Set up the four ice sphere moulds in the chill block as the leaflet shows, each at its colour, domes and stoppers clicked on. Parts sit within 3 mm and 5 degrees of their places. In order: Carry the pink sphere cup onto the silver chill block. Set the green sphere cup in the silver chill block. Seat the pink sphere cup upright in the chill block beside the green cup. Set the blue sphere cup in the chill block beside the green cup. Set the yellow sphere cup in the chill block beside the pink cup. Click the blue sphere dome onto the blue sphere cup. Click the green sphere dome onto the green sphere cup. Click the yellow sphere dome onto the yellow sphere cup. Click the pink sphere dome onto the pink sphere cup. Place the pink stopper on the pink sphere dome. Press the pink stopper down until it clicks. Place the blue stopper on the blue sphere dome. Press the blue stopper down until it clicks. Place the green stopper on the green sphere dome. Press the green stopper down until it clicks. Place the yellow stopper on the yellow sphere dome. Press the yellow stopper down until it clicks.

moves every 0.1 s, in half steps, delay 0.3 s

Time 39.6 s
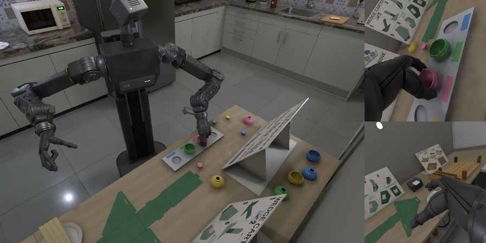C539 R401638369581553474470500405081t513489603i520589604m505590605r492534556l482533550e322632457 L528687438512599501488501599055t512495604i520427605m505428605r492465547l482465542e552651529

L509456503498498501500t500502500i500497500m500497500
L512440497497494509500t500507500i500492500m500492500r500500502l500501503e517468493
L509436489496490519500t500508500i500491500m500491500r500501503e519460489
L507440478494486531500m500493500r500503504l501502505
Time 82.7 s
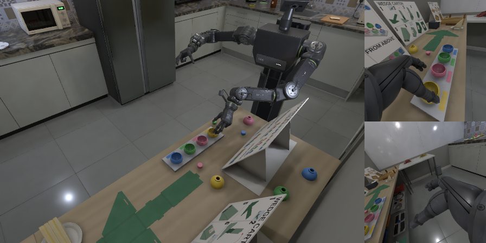C539 R509638558506553416400500493081t513489603i520589604m505590605r492534556l482533550e562633663 L543667449442582503504499600077t513506605i520416605m505416605r492466552l482467548e643644490

L504364444500500508500e487400487
L520368440500500508500l500500501e500406482
L535374437500500510500l500500501
L551382434498500511500
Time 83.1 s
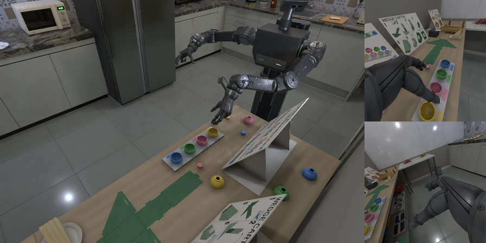C539 R509638558506553416400500493081t513489603i520589604m505590605r492534556l482533550e562633663 L540648442440580503504499600077t513506605i520416605m505416605r492466555l482467549e638627488

L565388431499502513500
L578398428499502513500
L588406425501502512500
L596418424501502512500
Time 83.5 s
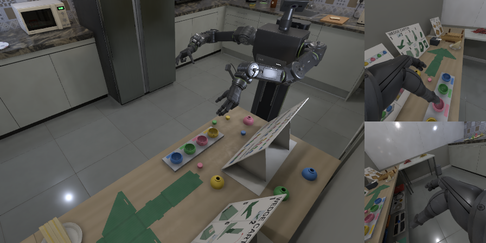C539 R509638558506553416400500493081t513489603i520589604m505590605r492534556l482533550e562633663 L546625430435576503504499600077t513506605i520416605m505416605r492466555l482467550e641616483

L602426424501502514500
L608438423499502515500
L613448420499502515500e573490459
L617462419499502515500e571496462
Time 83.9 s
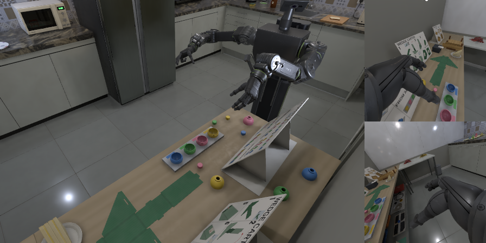C539 R509638558506553416400500493081t513489603i520589604m505590605r492534556l482533550e562633663 L558613419431572504505499600077t513506605i520416605m505416605r492466555l482467550e651613476

L619474417501502514500
L619494417501500514500
L616512415501498514500
L613538418501496514500
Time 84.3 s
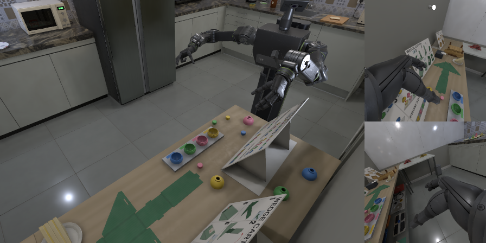C539 R509638558506553416400500493081t513489603i520589604m505590605r492534556l482533550e562633663 L578604404425566505507500600077t513506605i520416605m505416605r492466555l482467550e662612469

L608558421501494512500
L601578429500492510500
L595592438500490508500
L588604452500486508500
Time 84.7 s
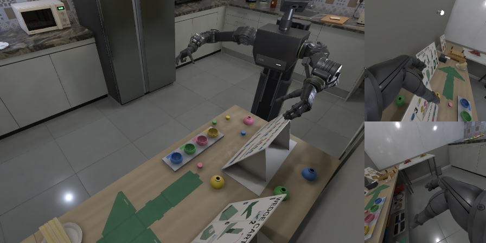C539 R509638558506553416400500493081t513489603i520589604m505590605r492534556l482533550e562633663 L596608390420560505506499600077t513506605i520416605m505416605r492466555l482467550e673616466

L583612466499484506500
L578618483499480504500
L577622497498476502500
L575622516500474500500
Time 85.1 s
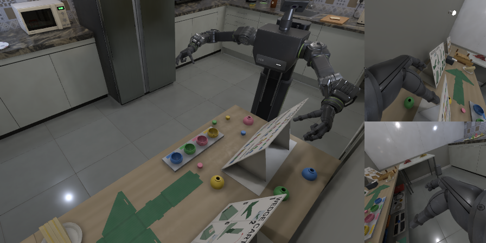C539 R509638558506553416400500493081t513489603i520589604m505590605r492534556l482533550e562633663 L610624380417556499499499600077t513506605i520416605m505416605r492466555l482467550e682627465

L574620531500470498500
L572616548501468496500
L570612558501466496500
L568608569501464496500
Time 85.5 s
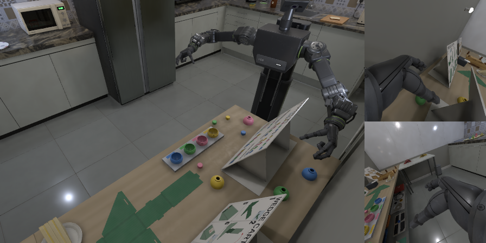C539 R509638558506553416400500493081t513489603i520589604m505590605r492534556l482533550e562633663 L622644380418556487484500599077t513506605i520416605m505416605r492466555l482467550e696643469

L568604575501464496500
L567600580501464496500
L566594578502464498500
L558580569502470498500
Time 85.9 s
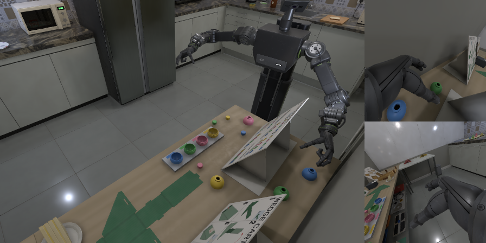C539 R509638558506553416400500493081t513489603i520589604m505590605r492534556l482533550e562633663 L633660388423557473467500595077t513506605i520416605m505416605r492466555l482467550e710657478

L547564555500478500500
L528540535500486500500e518522535
L514522517
hold
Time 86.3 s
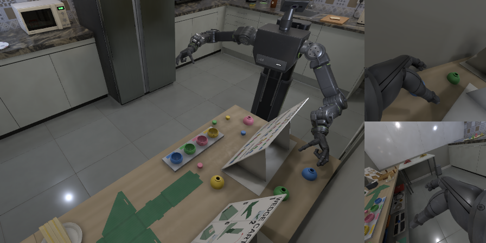C539 R509638558506553416400500493081t513489603i520589604m505590605r492534556l482533550e562633663 L643675400430559460450500587077t513506605i520416605m505416605r492466555l482467550e717667490

hold
hold
hold
hold
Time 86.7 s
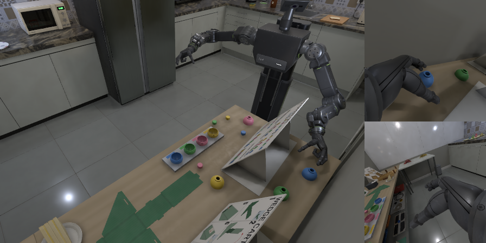C539 R509638558506553416400500493081t513489603i520589604m505590605r492534556l482533550e562632663 L646679403432559457447500585077t513506605i520416605m505416605r492466555l482467550e719668492

hold
L500498502
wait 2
L506510482500496500500
L510524463500492500500
L512544442500488500500
L509556437500486502500
L501556447
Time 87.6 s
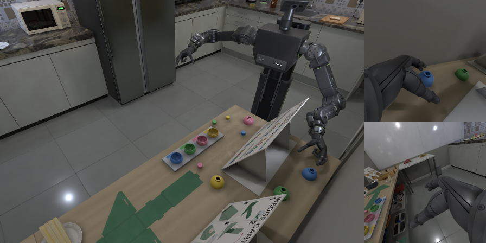C539 R509638558506553416400500493081t513489603i520589604m505590605r492534556l482533550e562632663 L646680402432559456446500584077t513506605i520416605m505416605r492466555l482467550e717668491

L493550467t500498500i500503500m500503500
L493534485t500492500i500509500m500509500
Lt500489500i500512500m500512500
L500506500t500490500i500511500m500512500
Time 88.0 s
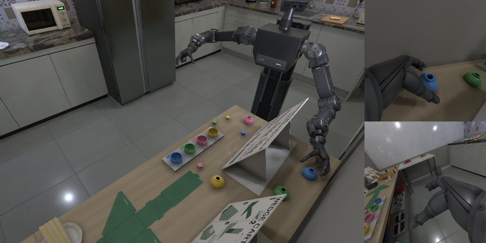C539 R509638558506553416400500493081t513489603i520589604m505590605r492534556l482533550e562632663 L647688392435558452441500581077t513506605i520416605m505416605r492466555l482467550e709670490

Lt500490500i500511500m500512500
L502500500t500502500i500505500m500499500
L502496500t499500500i500499500m500501500
L500480500t500492500i499501500m500503499
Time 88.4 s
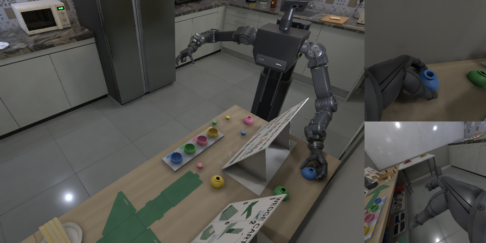C539 R509638558506553416400500493081t513489603i520589604m505590605r492534556l482533550e562632663 L646692391435558452440500580054t513496605i520430605m505428605r492466555l482467550e707670490

L493456497t500484499i499505499m500508498r500500498l500500498
L474428491498508502500t501480498i499509499m500510498l501500498e498474472
L451408484497518505500r500500497e489462459
L432396478495528507500t501481498i499510499m500511498l501500498e479454449
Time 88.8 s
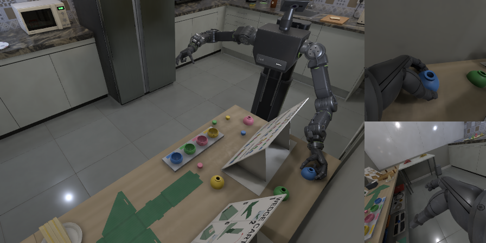C539 R509638558506553416400500493081t513489603i520589604m505590605r492534556l482533550e562632663 L646689390435558452440500580052t513495605i520432605m506429605r492466555l482467549e707670489

L418392473494532510500r500500498e468450448
L414390472494534511500r500500498l500500498e460446447
L414388472494532511500r500500498l500500498e453440447
L420384472494530510500
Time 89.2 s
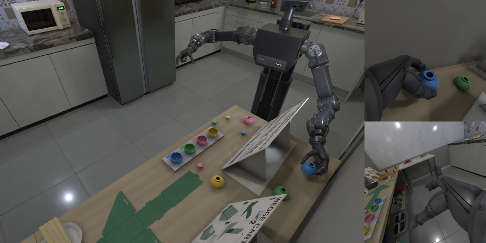C539 R509638558506553416400500493081t513489603i520589604m505590605r492534556l482533550e562632663 L637676388429556457448500586050t513493605i520433605m506429605r492466552l483467547e704663482

L427378475496528509500r500500498l500499498
L439370483497528507500
L451364490497526507500
L466358505499524504500r500499499l500499499
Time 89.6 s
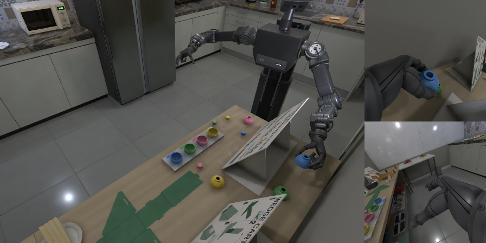C539 R509638558506553416400500493081t513489603i520589604m505590605r492534556l482533550e562633663 L623658383419551469464500593050t513494605i520433605m506429605r492467550l482467545e696653474

L478358521499520504500
L483364543498518502500
L481374564498516502500e503458485
L469390585498516502500i500509499r499499499
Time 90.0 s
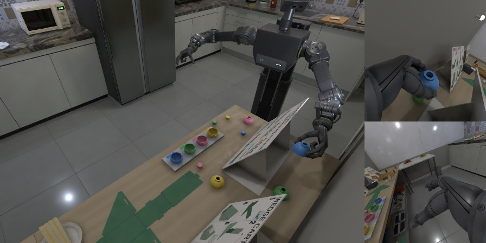C539 R509638558506553416400500493081t513489603i520589604m505590605r492534556l482533550e562633663 L614636382414548481478500597050t513494605i520433605m506429605r492466548l482466543e691642468

L458408599498514502500
L444432609500514502500
L433450615500512502500
L425466615500510502500
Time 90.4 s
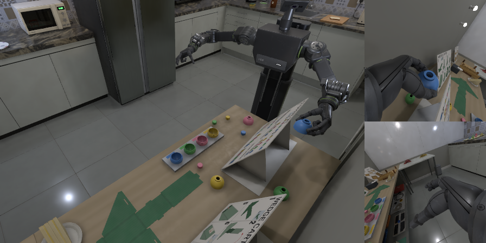C539 R509638558506553416400500493081t513489603i520589604m505590605r492534556l482533550e562633663 L610616393412547488486500599050t513494605i520433605m506429605r491465548l482465543e691637466

L422476613500508502500
L429484597
L443490578e464504506
L466494549
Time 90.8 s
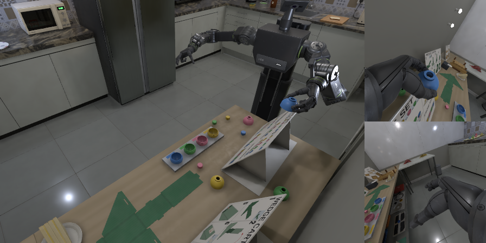C539 R509638558506553416400500493081t513489603i520589604m505590605r492534556l482533550e562633663 L598607414411546493493500600050t513494605i521433605m506429605r491465547l482465543e686638467

hold
L498498509
hold
hold
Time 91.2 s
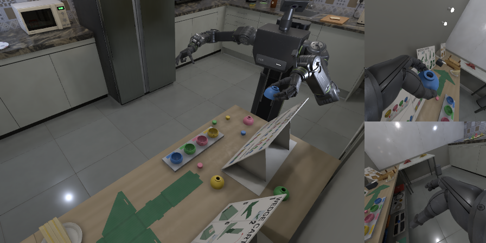C539 R509638558506553416400500493081t513489603i520589604m505590605r492534556l482533550e562633663 L590606423411546494494500600050t513494605i521433605m506429605r491465547l482465543e681638468

hold
B500498501
B502493505
B504485510
B507477516
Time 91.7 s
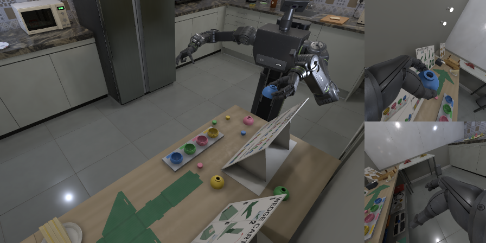C539 R509638558506553416400500493081t513489603i520589604m505590605r492534556l482533550e562633663 L590606424411546495494500600050t513494605i521433605m506429605r491465547l482465543e681638468

B509469522
B511462527
B513455531
B515449535
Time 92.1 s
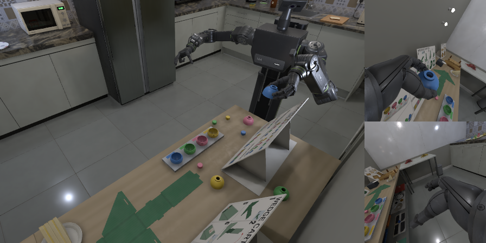C539 R503638555509553416401500489081t513489603i520589604m505590605r492534556l482533550e551633662 L590606424411545491490500599050t513494605i521433605m506429605r491465547l482465543e678638473

B517444539
B518440542
B519436544
B520434545
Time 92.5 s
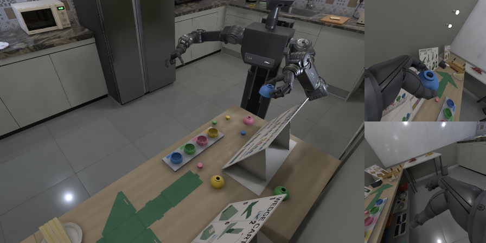C539 R489638549516553417402500481081t513489603i520589604m505590605r492534556l482533550e524633659 L587606426412545483481500598050t513494605i521433605m506429605r491465547l482465543e670638483

B521433547
B521432547
B521432547
B521434546
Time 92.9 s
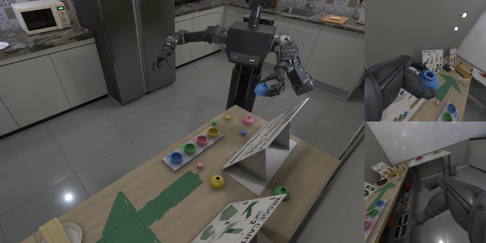C539 R467638536528553420406500466081t513489603i520589604m505590605r492534556l482533550e490633651 L582606429416545471467500594050t513494605i521433605m506429605r491465547l482465543e657638496

B520437544
B518440541
B516445538
B515450535
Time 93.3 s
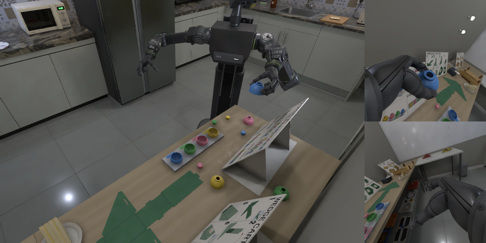C539 R451638523538553424410500455081t513489603i520589604m505590605r492534556l482533550e456633638 L577606430420546461456500590050t513494605i521433605m506429605r491465547l482465543e643638507

Lt502481498i498509499m499511499r500499499 B513456531
B511462526
B508470521
B506477516
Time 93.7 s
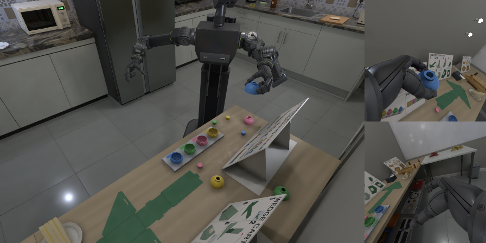C539 R437638508547553429416500445081t513489603i520589604m505590605r492534556l482533550e432633625 L573606431425546452446500584050t513494605i520433605m506430605r491465547l482465543e631638514

B504485510
B503493505
B505494505
B512487511
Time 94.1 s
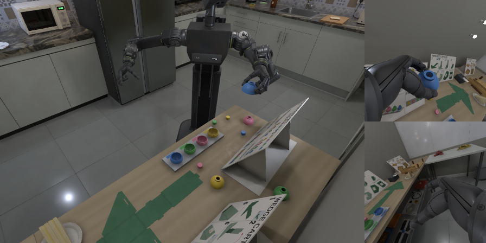C539 R431638501550553432419500441081t513489603i520589604m505590605r492534556l482533550e421633619 L571606431428546448442500581050t514494605i519433605m505430606r491464547l482465543e625638517

Lt499481498 B521477519
B531468527
B538461533
B542456538
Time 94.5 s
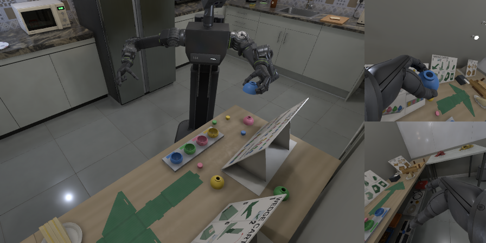C539 R431637497551553433421499439081t513489603i520589604m505590605r492534556l482533550e414632611 L573606430429545446440500580050t514494605i519433605m505430606r491464547l482465543e622638516

B544455539
B544456539
B540459536
B534464531
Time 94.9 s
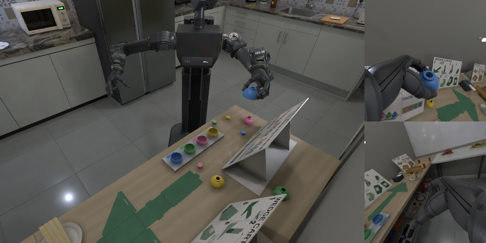C539 R422638468559553439428500431081t513489603i520589604m505590605r492534556l482533550e395632582 L570606417435546439431500573050t513494605i519433605m505430606r491464547l482465543e612638510

B527471524
B518481516
B508491508
hold
